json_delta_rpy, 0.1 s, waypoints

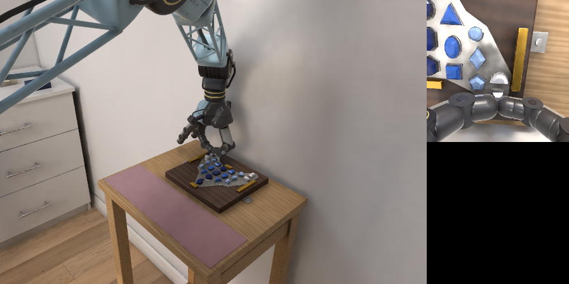R 886 142 916, 0 -1 -100, 12 99 -1, 0, tips 0 -12 157, 30 117 163, 0 9 160, -30 117 164. Camera 155 -405 1449, 70 53 -48, 61 -79 3

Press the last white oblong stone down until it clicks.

{"arm": {"position": {"x": -19.1, "y": -3.6, "z": 17.9}, "rotation": {"roll": 0.1, "pitch": -0.1, "yaw": -0.7}, "grip": 0.33, "thumb": {"thumb_x": 0.0, "thumb_y": -28.0, "thumb_z": 13.0}, "index": {"index_x": 0.0, "index_y": 8.0, "index_z": -6.0}, "middle": {"middle_x": 0.0, "middle_y": 33.0, "middle_z": 13.0}, "ring": {"ring_x": 0.0, "ring_y": 8.0, "ring_z": -7.0}}}
